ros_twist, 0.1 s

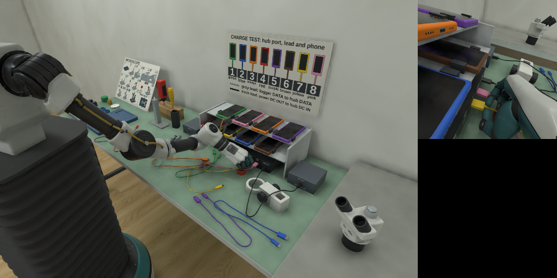R 439 -654 769, 34 -30 -89, -39 -91 16, 0, tips 17 35 106, 19 55 108, 7 45 62, -10 43 56, -22 42 51. Base. Camera -414 -863 1442, 78 35 -52, 39 -92 -4

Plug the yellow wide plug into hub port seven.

twist: {linear: {x: -0.019, y: 0.005, z: -0.009}, angular: {x: 0.03, y: 0.06, z: -0.02}}
gripper: {position: 0.000}
thumb: {thumb_x: -0.009, thumb_y: -0.070, thumb_z: 0.036}
index: {index_x: -0.015, index_y: 0.069, index_z: 0.040}
middle: {middle_x: 0.000, middle_y: 0.000, middle_z: 0.000}
ring: {ring_x: 0.000, ring_y: 0.000, ring_z: 0.000}
little: {little_x: 0.000, little_y: 0.000, little_z: 0.000}
cmd_vel: {linear: {x: 0.000, y: 0.000}, angular: {z: 0.00}}
